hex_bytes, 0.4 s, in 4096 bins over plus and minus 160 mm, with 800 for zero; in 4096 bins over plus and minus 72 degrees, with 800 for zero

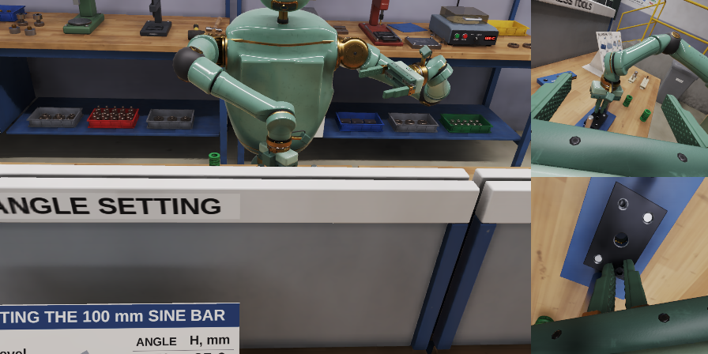R 59 732 1134, 0 100 0, 66 0 -75, 12. L 321 456 1235, -92 7 -39, -40 -13 91, 110. Base. Camera 806, 2 53 85, 100 -4 0

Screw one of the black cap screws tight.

800800800800800800C19800800800800800800000800800800
